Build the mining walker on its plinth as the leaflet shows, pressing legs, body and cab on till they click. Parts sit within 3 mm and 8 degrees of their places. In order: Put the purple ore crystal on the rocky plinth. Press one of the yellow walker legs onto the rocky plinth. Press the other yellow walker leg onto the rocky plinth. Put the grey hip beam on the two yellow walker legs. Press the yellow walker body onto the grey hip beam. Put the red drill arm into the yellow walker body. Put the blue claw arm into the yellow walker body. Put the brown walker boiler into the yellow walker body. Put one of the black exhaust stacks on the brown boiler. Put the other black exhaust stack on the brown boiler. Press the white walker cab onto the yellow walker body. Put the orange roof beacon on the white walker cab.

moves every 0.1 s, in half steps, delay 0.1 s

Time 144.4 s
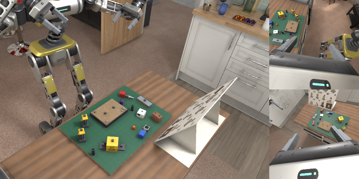C540 R432612480578563496496499400110e347630456 L493633545445560441427500569110e506647629

hold
B504500501
B514500505
B528500510
B541501515
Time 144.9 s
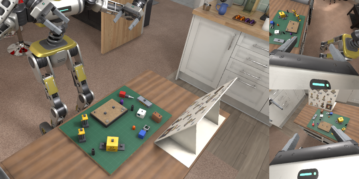C540 R435612478578562497497499400110e349630454 L496633543446560441427501568110e507647628

B551501519
B557501521
B560501522
B560501522
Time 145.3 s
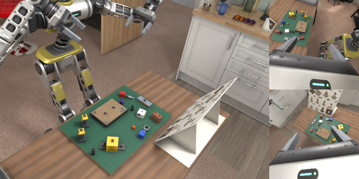C540 R458612465578563501503499400110e371630438 L514633533449560438423500563110e519647620

B556501520
B549501518
B538501514
B526500510
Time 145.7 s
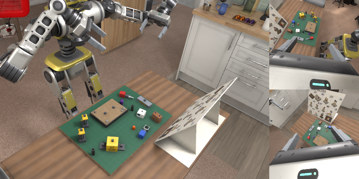C540 R482612453578563506509499400110e398630420 L534633524453560435419500559110e535647611

B512500505
hold
hold
hold
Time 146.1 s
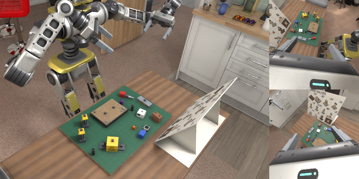C540 R487612451578563507510499401110e406630415 L538633523454560434418500558110e539647608

hold
hold
hold
R504520506500496502460 L510500512
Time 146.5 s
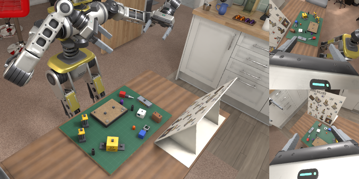C540 R486612451578563507510499401110e405630415 L538633523454560434418500558110e539647609

R510544512500490506460 L520500526
R514566516498484510460 L530500540
R518582522498480510460 L536500546
R520596526498478512460 L530500540
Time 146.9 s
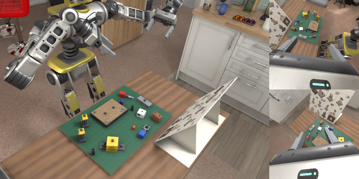C540 R489623454573567513519499402053e405634416 L543633530454559434418500558110e537646612

R522604526496476514489 L520500528
R522606524496476514500 L512500514
R520604526496476514500 L506500506
R520604526496476514500
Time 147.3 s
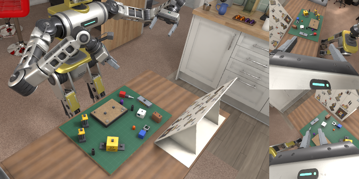C540 R494646459563574524536499407027e406643417 L547633535454559434418500558110e536645615

R520604524494476512500
R520606524494476512500
R520604526492478512500
R520604524492478512500
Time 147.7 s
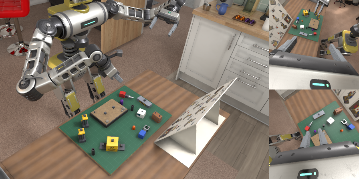C540 R498669465550581531553500415027e410653421 L547633535454560434418500558110e536645615

R520602522492478512500
R518594520492478510500
R516582518494482508500
R510564512496488504500
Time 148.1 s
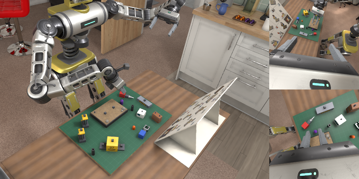C540 R502691470537586534567500425027e416661425 L547633535454560434418500558110e536645615

R506544506496492502500
R504522502
R502510502
hold
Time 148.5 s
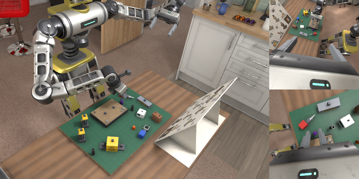C540 R504699471534588534570500429027e419664427 L547633535454560434418500558110e536645615

hold
hold
R498512498500500502500
R496526498
R498536500
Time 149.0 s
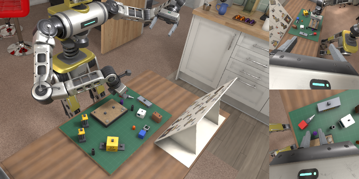C540 R504700471534588534570500429027e418664428 L547633535454560434418500558110e536645615

R498540500
R500538500
R500530500
R500518500
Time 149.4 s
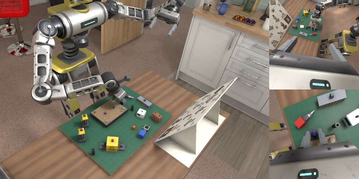C540 R503709471534588534570500429027e417667429 L547633535454560434418500558110e536645615

R500510500
hold
hold
hold
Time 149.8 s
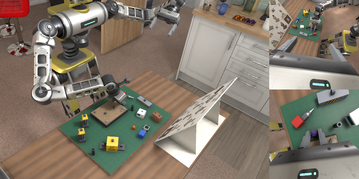C540 R503711471534588534570500429027e417668430 L547633535454560434418500558110e536645615

hold
R500498500500500500473
hold
R500500500
hold
R500498500
R498480500
